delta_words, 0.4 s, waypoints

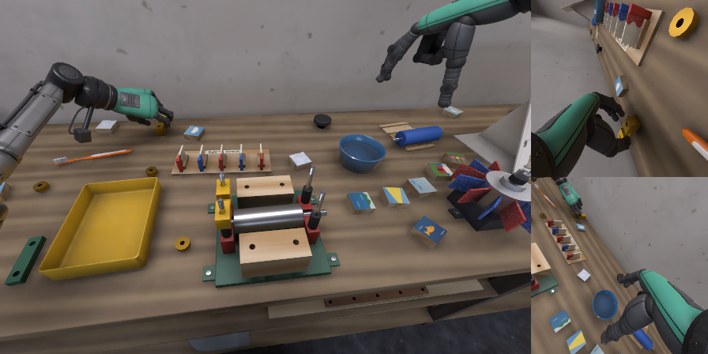R 252 149 368, 0 100 0, -52 0 86, 96, tips 15 -9 124, 24 103 125, 6 103 125, -10 40 66, -21 39 60. L -313 352 564, -7 78 62, -99 0 -11, 37, tips 15 -21 124, 24 -73 125, 6 -73 126, -10 -40 66, -21 -39 60. Base. Head -7 36. Camera 393, 1 71 70, 100 -2 0

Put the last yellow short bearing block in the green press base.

R right 0t500500500i500499500m500500500r500501499l501500500 L right 1 down 19 tipaway 0t500500500i500500500m500500500r500500500l500500500 B500500500 E499500
